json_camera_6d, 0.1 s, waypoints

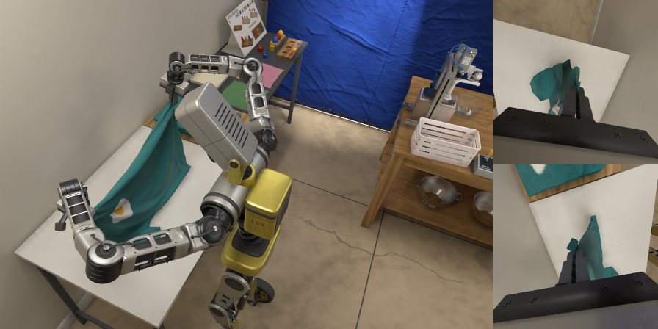R -315 -266 1560, -23 60 77, 88 46 -10, 4. L -567 203 1246, -22 61 76, -88 -46 11, 4. Base. Camera 1385, 4 -68 -73
{"right": {"position": [-0.315, -0.266, 1.560], "rotation": [0.413, -0.654, 0.634, 0.882, 0.462, -0.097], "gripper": 0.004}, "left": {"position": [-0.567, 0.203, 1.246], "rotation": [-0.421, 0.649, -0.634, -0.881, -0.460, 0.114], "gripper": 0.004}, "base": [0.000, 0.000, 0.000]}

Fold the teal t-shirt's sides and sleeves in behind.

{"right": {"position": [-0.344, -0.257, 1.590], "rotation": [0.416, -0.653, 0.633, 0.867, 0.494, -0.061], "gripper": 0.000}, "left": {"position": [-0.598, 0.214, 1.276], "rotation": [-0.413, 0.653, -0.634, -0.877, -0.473, 0.084], "gripper": 0.000}, "base": [0.000, 0.000, 0.000]}
